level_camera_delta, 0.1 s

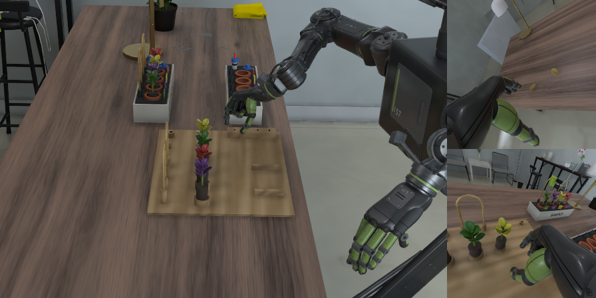R 59 887 1727, -31 93 -22, -74 -9 67, 28, tips 15 17 124, 15 76 125, 6 44 74, -10 40 66, -22 39 60. L 302 749 979, 0 100 0, 87 0 49, 96, tips 15 12 123, 21 -106 124, 4 -106 125, -13 -107 122, -28 -104 102. Base. Camera 1008, 1 49 87, 100 -3 0

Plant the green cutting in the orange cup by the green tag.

R494505469494517503501t500500500i500500500m500501500r501500500l500500500 L500500500 B500500500
